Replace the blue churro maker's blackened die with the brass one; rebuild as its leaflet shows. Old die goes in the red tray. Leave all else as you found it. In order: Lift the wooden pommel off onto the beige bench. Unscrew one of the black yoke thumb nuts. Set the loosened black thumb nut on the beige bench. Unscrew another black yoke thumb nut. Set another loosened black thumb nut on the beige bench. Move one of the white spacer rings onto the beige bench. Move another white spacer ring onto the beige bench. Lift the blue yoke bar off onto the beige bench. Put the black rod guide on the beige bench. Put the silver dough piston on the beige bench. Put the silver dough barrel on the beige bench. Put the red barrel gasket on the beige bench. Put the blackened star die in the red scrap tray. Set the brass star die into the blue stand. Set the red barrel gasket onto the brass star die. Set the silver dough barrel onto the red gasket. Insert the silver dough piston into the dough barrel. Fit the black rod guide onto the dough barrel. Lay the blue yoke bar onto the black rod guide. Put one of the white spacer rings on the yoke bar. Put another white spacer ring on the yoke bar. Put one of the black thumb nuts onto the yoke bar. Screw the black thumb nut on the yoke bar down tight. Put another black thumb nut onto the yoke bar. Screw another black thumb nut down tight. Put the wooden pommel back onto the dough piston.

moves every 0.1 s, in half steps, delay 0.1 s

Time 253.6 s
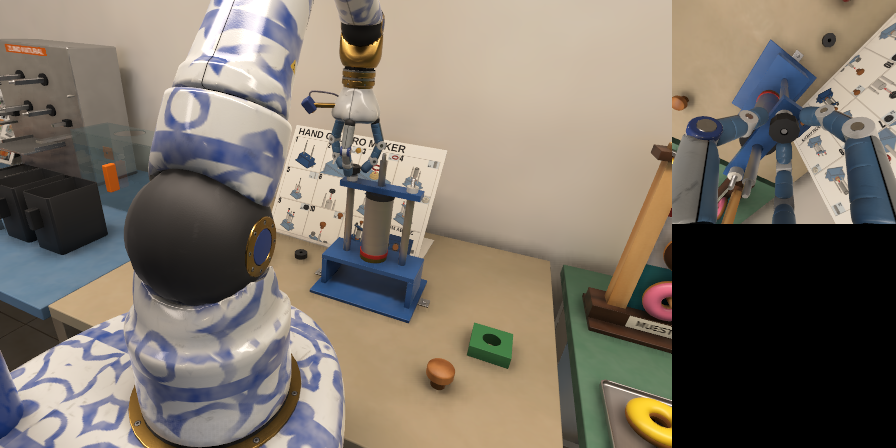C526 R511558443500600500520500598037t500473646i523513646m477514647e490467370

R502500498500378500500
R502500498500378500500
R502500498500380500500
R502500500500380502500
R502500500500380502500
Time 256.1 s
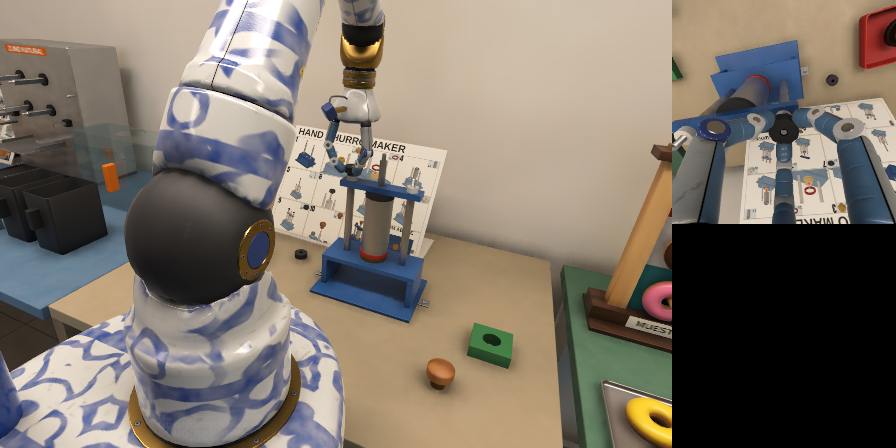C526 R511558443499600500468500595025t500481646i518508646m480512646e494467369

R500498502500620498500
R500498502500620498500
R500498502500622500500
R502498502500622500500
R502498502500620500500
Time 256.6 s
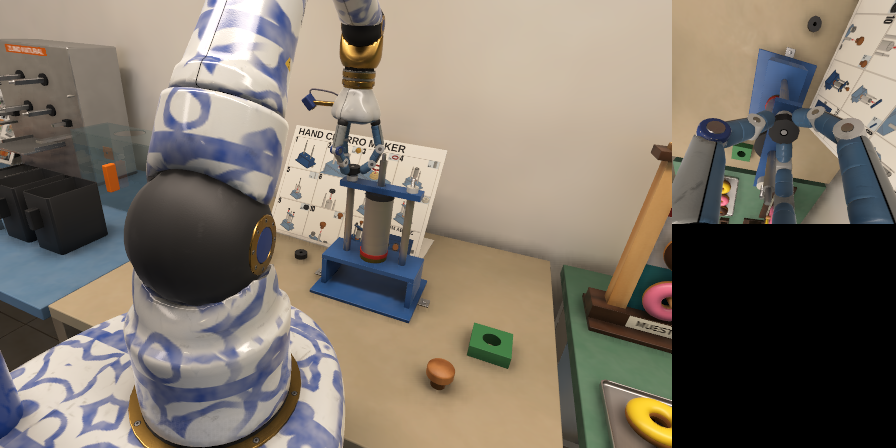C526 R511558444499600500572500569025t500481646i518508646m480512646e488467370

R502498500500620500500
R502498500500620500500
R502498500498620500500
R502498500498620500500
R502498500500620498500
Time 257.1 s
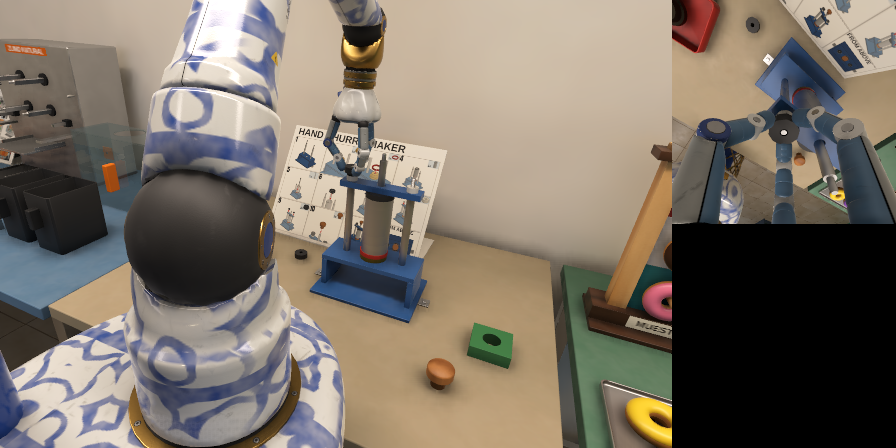C526 R512558444499600500594501465025t500481646i518508646m480512646e483468373

R502498498500622498500
R502498498500618500500t500505498i492497497m509495497
R502500498500608500500t500501500i498499500m501499500
R500500498498570500500t500499500i501500500m499500500
R500500500498494500500t500498500i501501500m499500500
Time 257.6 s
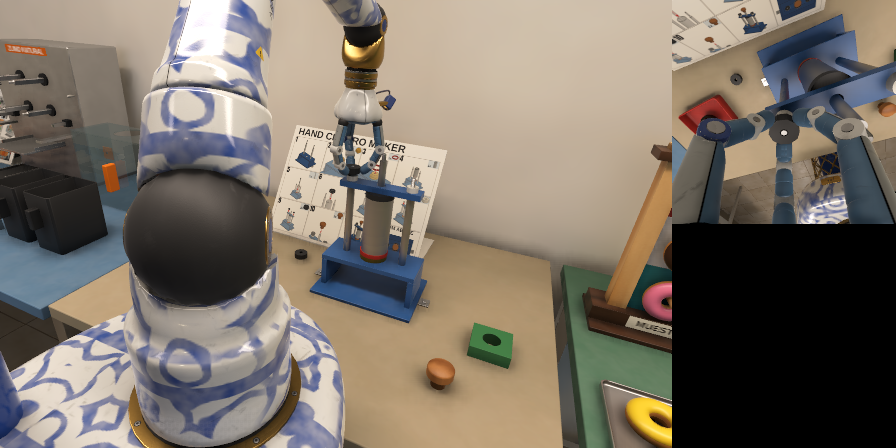C526 R512558444500600501518501402026t500480646i518508647m479512647e477469375

R500500502500426500500t500498499i501502499m498501499
R498498500502392500500t500497500i502502500m498501500
R498498500502382500500t500497500i503501500m497502500
R498500500500380500500i502501500m499501500
R498500500500380500500t500498500i503502500
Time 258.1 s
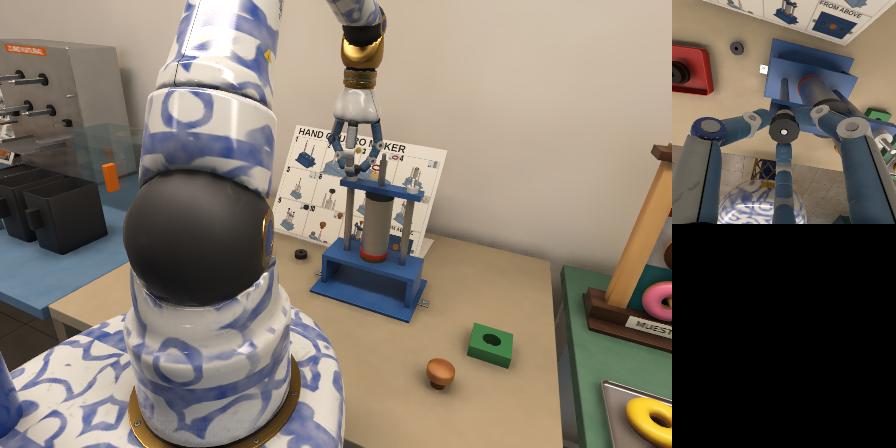C526 R512558444500600501581501441033t500477646i521510647m476514646e480468373

R498500500502380500500t500498501i502503500m501499500
R498500498502380502500t500498501
R498500498500380500500
R498498498500380500500t500499500
R498498498500380500500
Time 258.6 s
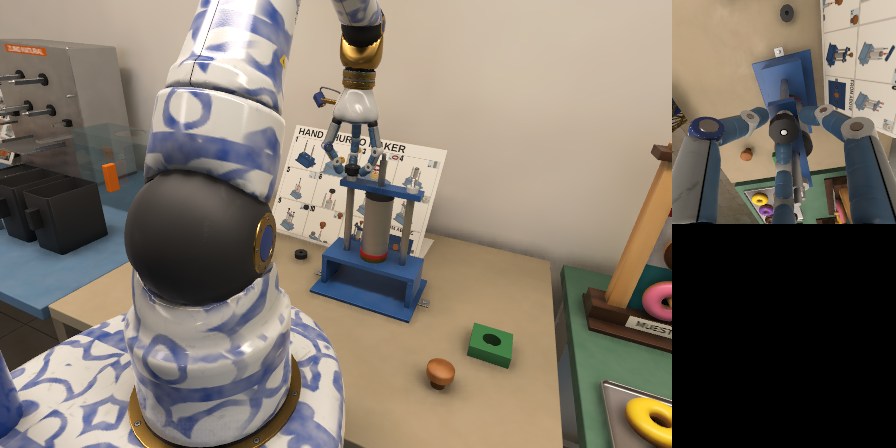C526 R511558444500600501588500548037t500474647i523513647m477513646e486467371

R500500498500380500500
R500500498500380502500
R500500498500380502500
R502500498500378500500
R502500498500378500500
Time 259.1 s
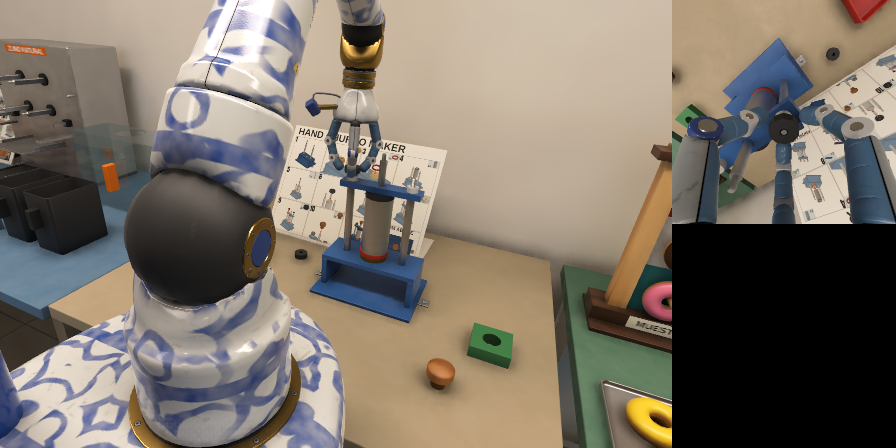C526 R511558443499600500495500600037t500473647i523513647m477513646e491467369

R502500498500380500500
R502500498500380500500
R502500500500380500500
R502500500500380500500
R502500500500380500500
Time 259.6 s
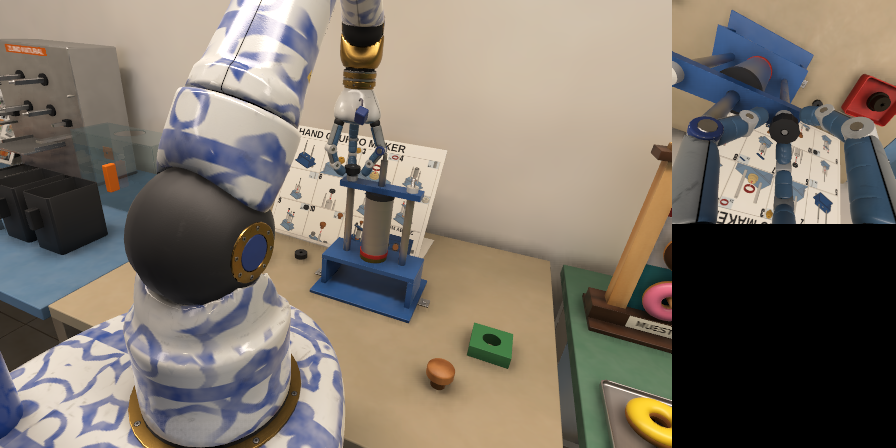C526 R512558443500600500408500539037t500474647i523513647m477513646e497468368

R502500500500380502500
R502500502500380502500
R502500502500384500500t500505500i496498500m504498500
R502498502500392500500i495498500
R500498502500416500500t500505500i495498500m504498500
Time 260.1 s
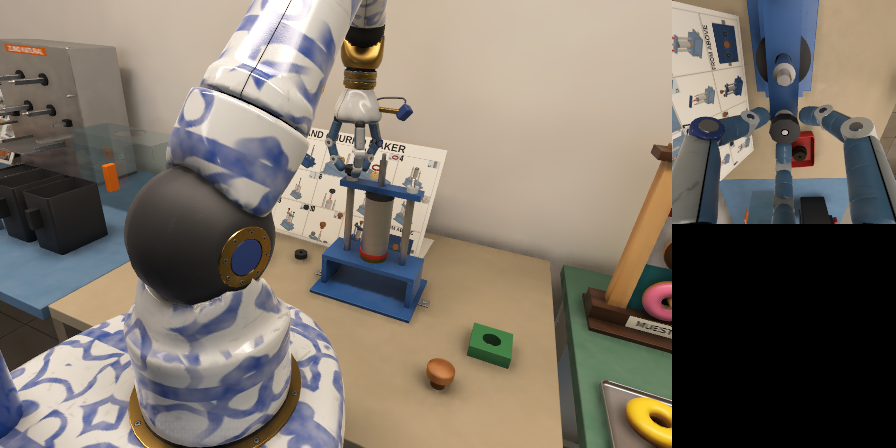C526 R513558444500600500423500436033t500476647i522512647m478512646e504470367

R500500500500456500500t500505500i495497500m500501500
Rt500505500i500499500
Rt500505500
Rt500503498i494496497m506497498
R500500500500516500500t500506497i488493495m511494496
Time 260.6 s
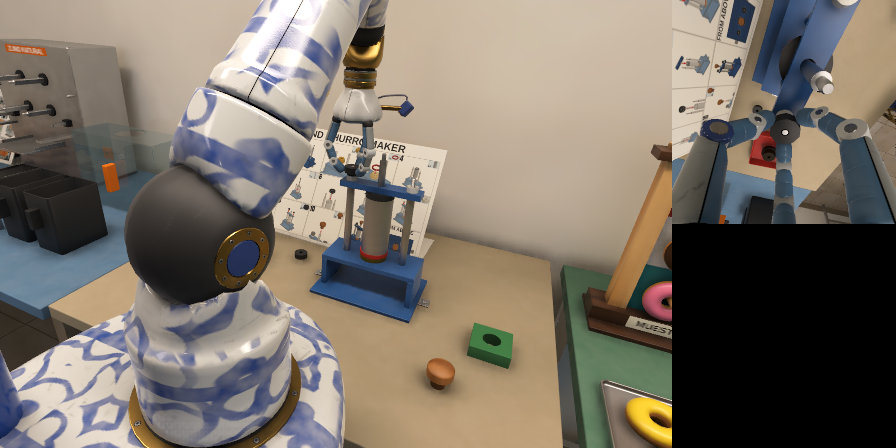C526 R513558444500600500445500416028t500481647i520511647m478513647e506470366

R498500498500552500500t500507496i487493494m512493495
R498500498500586500500i489495495m510494496
R500500498500608500500i488496495m510494496
R498498498500616500500t500508496i487495494m512493495
R498498498500620498500t500509496i485494494m513492494
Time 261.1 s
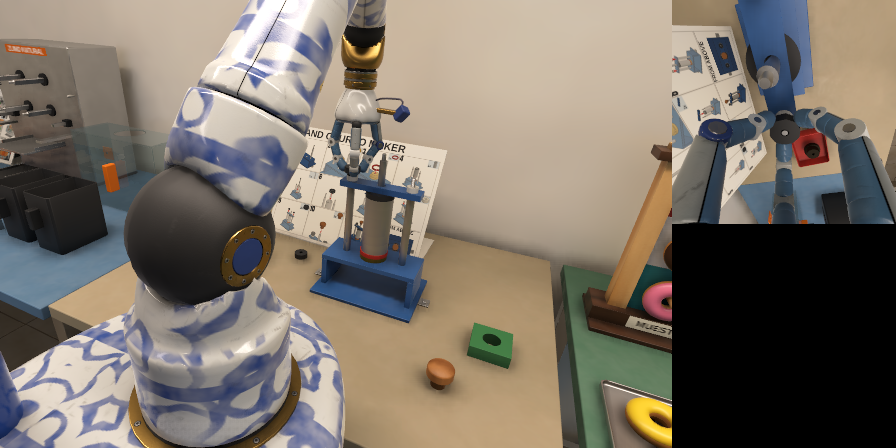C526 R513559443500600500405500469025t500482646i518510646m480512646e503469367

R498500500500620498500t500510495i485494493m514492493
R498498500500620500500
R498498500500620500500m514492494
R498498500500622500500t500510496
R498498502500622500500
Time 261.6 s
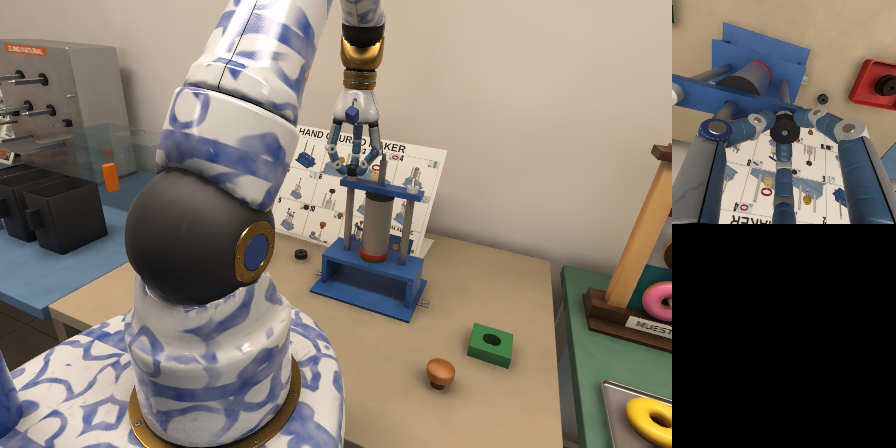C526 R512559443500600500430500572025t500482646i518509646m480511646e496468368

R498498502500620500500
R498498502500620500500
R500500502500620500500
R500500502498620500500
R500498502498620500500
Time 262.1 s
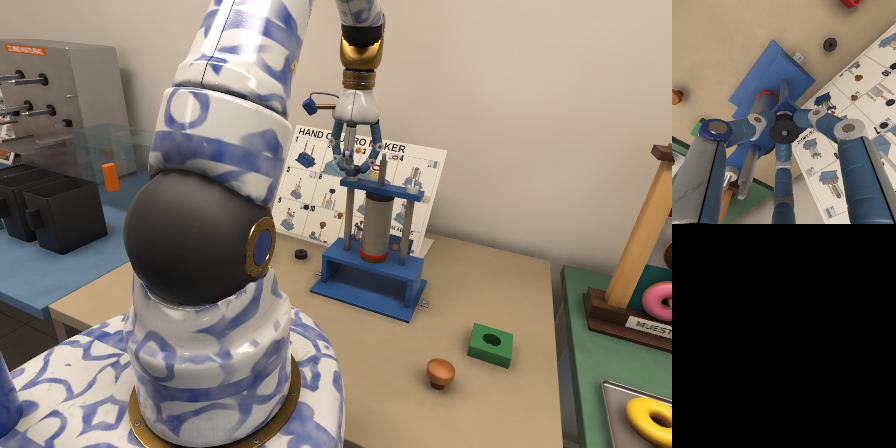C526 R511559443499600500535500594025t500482646i518509646m480511646e490467370

R502498502500622500500
R502498502500620500500i485495493
R502500502500620500500
R502500502500620498500
R502498500498620498500
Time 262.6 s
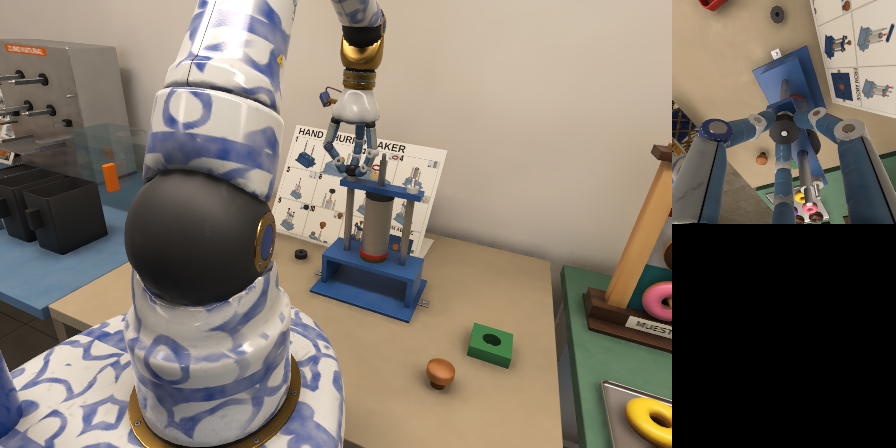C526 R511559444499600501600501509025t500482646i517510646m479511647e485468372

R504498501498622500500
R504500501500622500500
R502498498500620498500
R502498498500616500500t500506497i491497496m509495496
R502500498500608500500t500501500i498499500m502499500
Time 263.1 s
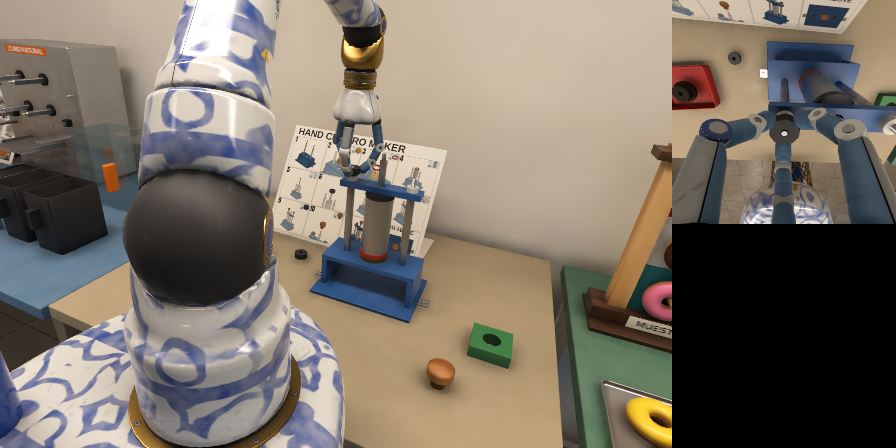C526 R512559444500600501552501415025t500482646i517510646m479511647e479469374

R502498498500570500500t500499500i501500500m499500500
R500498500500494500500t500498500i501501500m499501500
R498500500500428500500t500498499i501501499m498501499
R498500500500392498500t500497500i502501500
R498500500500382500500t500494500i504502500m497502500
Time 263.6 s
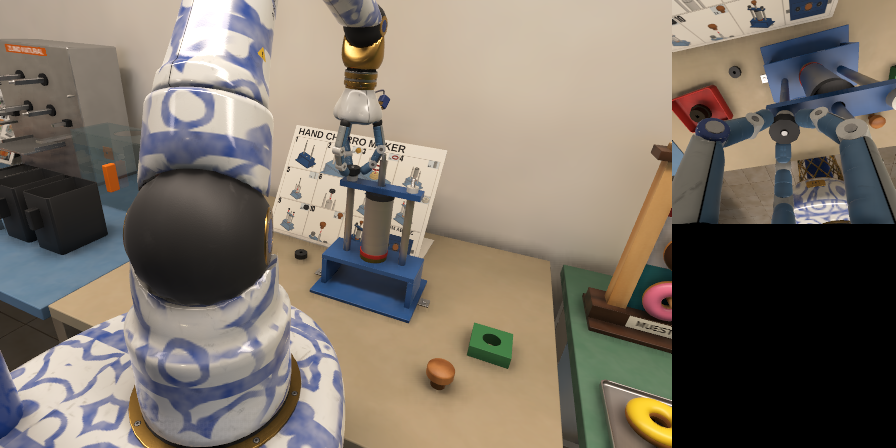C526 R512559444500600501547501412030t500479646i519511646m477512647e478469375

R498500500500380500500t500494500m499501500
R498500500502380500500t500496500i503502500
R498498500502378500500t500499500m501500500
R498498498500380500500
R498500498500380500500
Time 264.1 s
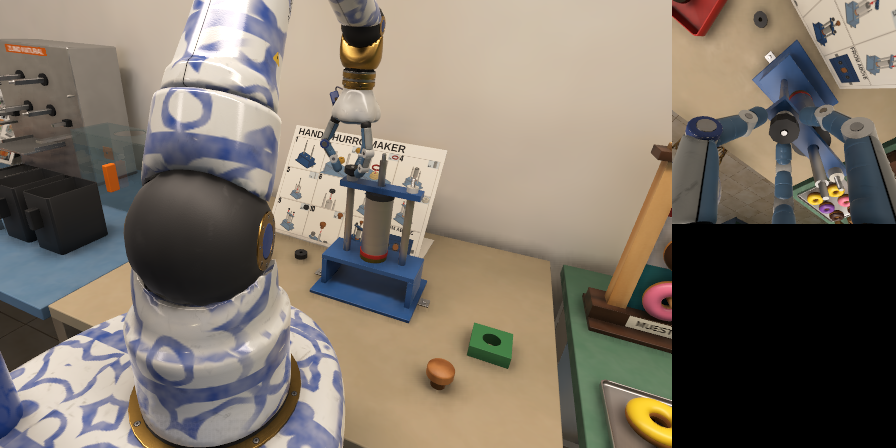C526 R512559444500600501600500505038t500473646i523513647m476513647e483468372

R498500498500380502500
R500500498500380502500
R500500498500380500500
R500500498500380500500
R501498496500380500500
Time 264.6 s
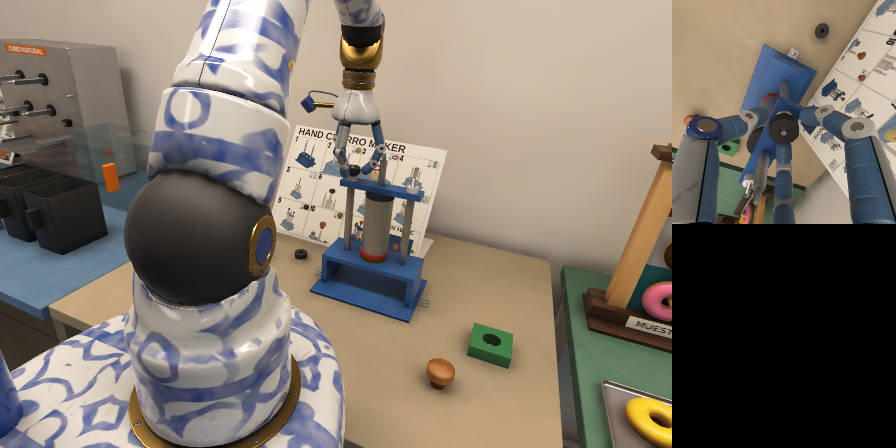C526 R511559444499600500539500592037t500473646i523513647m476513647e489467370

R502500498500380500500
R502500498500380500500
R502500498500378502500
R502500498500378502500
R502500500500380500500
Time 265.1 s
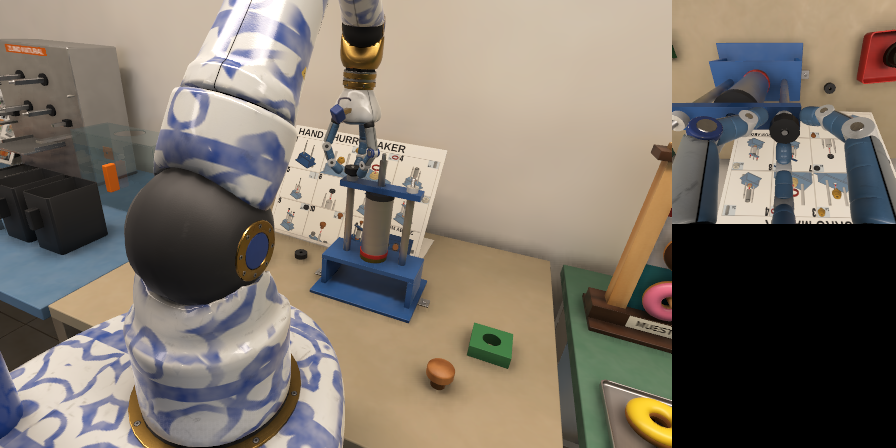C526 R512559443499600500434500575037t500473646i523513647m476513647e495467368

R502500500500380500500
R502500500500380500500
R506502503500380502500
R502500502500380500500
R500498502500382500500t500504500i496498500m504498500
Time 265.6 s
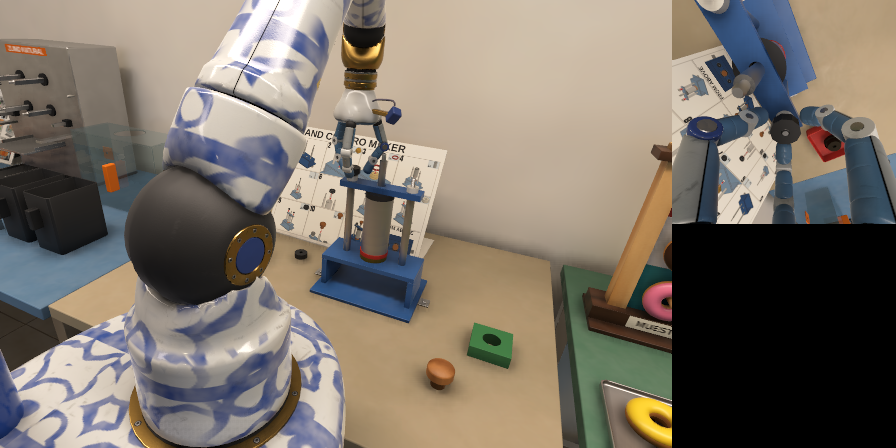C526 R513559443500600500404500473037t500473646i523513647m476513647e501469367

R500498502500392500500
R502500502500414502500t500504500i496497500m504498500
R500500500500452500500t500504500i496497500m501500500
R500500498502498500500t500504500i495497500m500501500
R500500498502548500500t500504500i499500499
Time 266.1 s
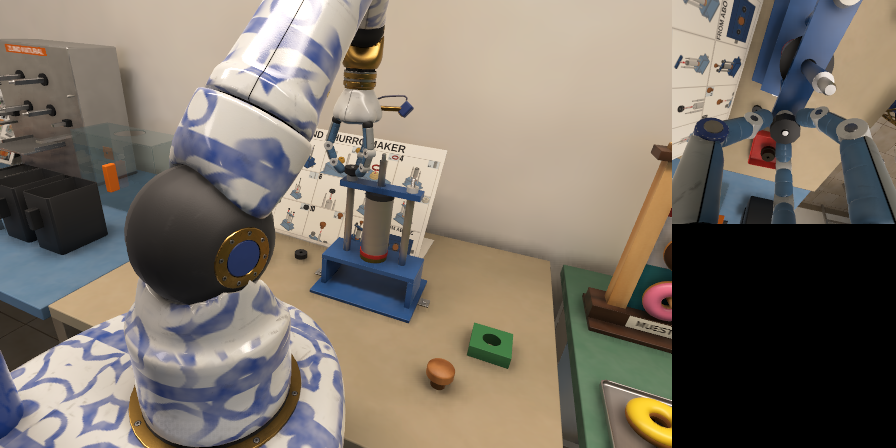C526 R513559444500600500446500416029t500479646i519511647m479512647e506471366

R500500498500588500500t500505500i500501499
R498500500500608500500t500503499i494498498m507495498
R496500497500618500500t500506497i488495496m512491495
R496500497500620500500t500509495i482492492m516489492
R498500500498620500500
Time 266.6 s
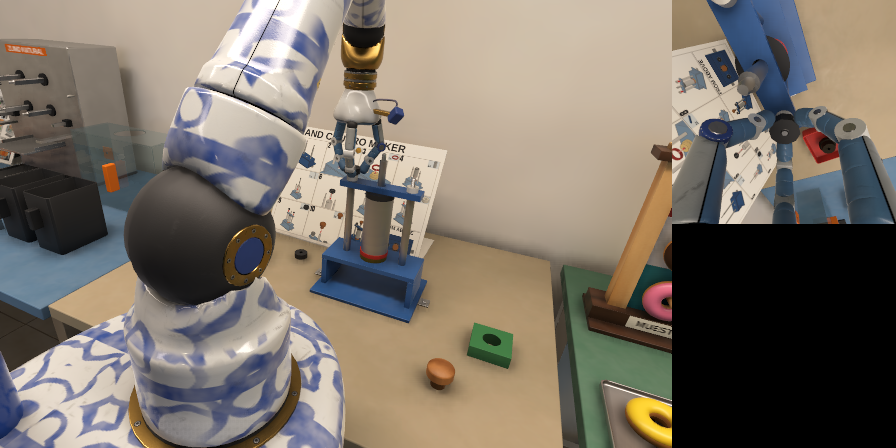C526 R512559443500600500401500489026t500481647i518509647m479512647e501469367

R498498500500620500500i484494493
R498498500500622500500m514491493
R498498500500622500500
R498498502500620500500
R500498502500620500500
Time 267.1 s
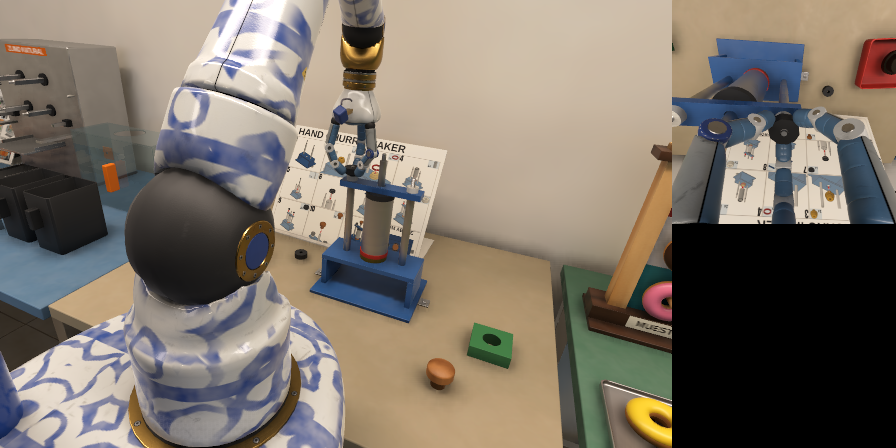C526 R512559443499600500447500585025t500481646i518509647m480511647e495468368

R500498502498620500500
R500498502498620500500
R500498502500620498500
R500498502500620498500
R502498500500620500500
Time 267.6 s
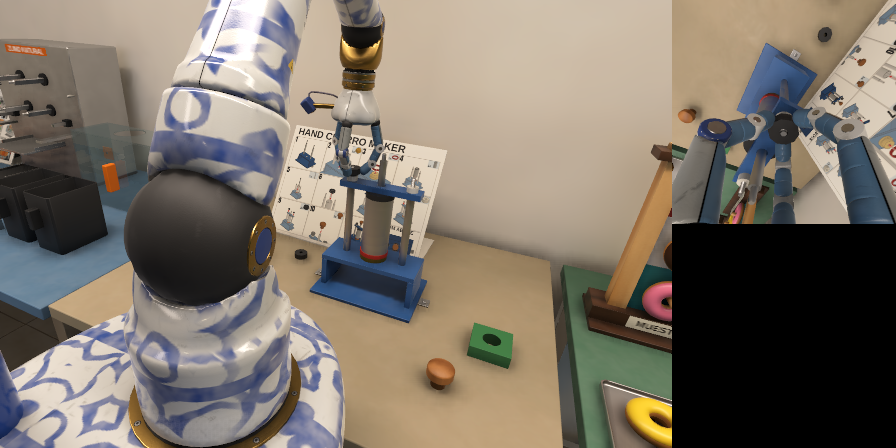C526 R511559444499600500553500585025t500481646i517509647m479511647e489467370

R502498500500620500500
R502498500500622500500
R502498500498622500500
R502498500498620500500
R502498500500620498500
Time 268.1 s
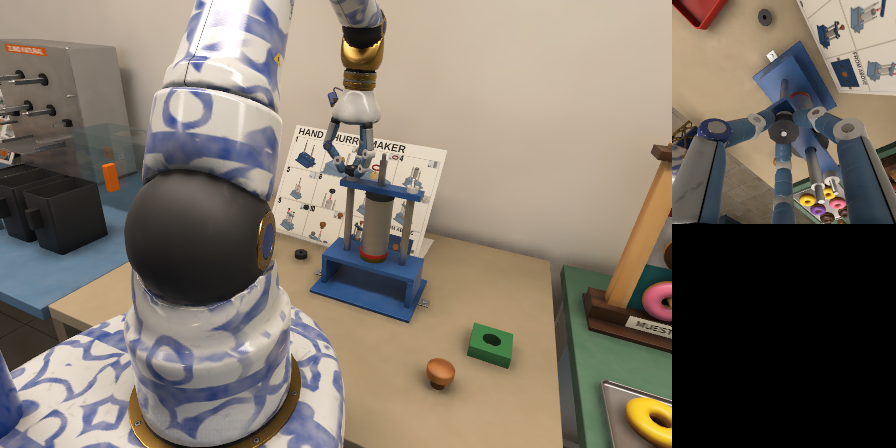C526 R512559444499600500599501489025t500481646i518509647m479511647e484468372

R502498500500622498500
R502498498500622500500
R502498498498616500500
R502498498498606500500t500509496i486497494m513493494
R502498500500586500500t500507497i488499496m509493496
